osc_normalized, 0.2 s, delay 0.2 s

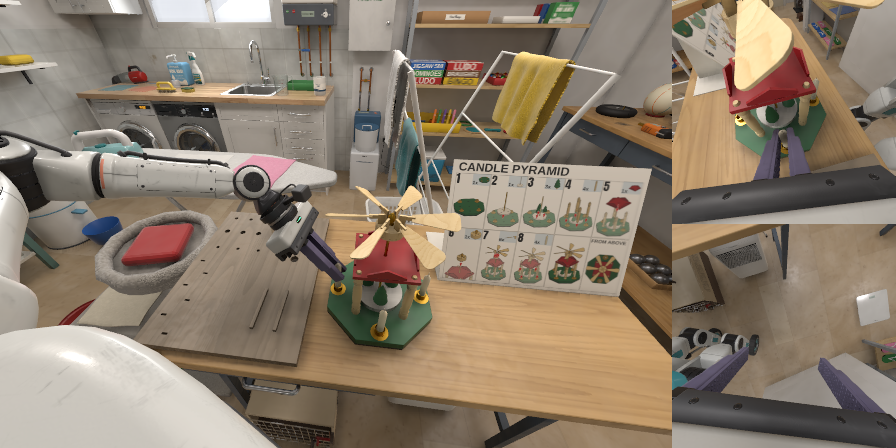R 222 -458 133, 0 0 -100, 1 -100 0, 128. L 449 225 88, 19 -62 -76, -96 -29 0, 12. Base. Head 31 39. Camera 143 45 511, 66 40 -63, 52 -85 0

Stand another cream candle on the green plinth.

[0.000, 0.000, 0.000, 0.000, 0.000, 0.000, -1.00, 0.001, -0.002, -0.033, 0.000, 0.000, 0.000, 0.99, 0.000, 0.000, 0.000, 0.000, 0.000]
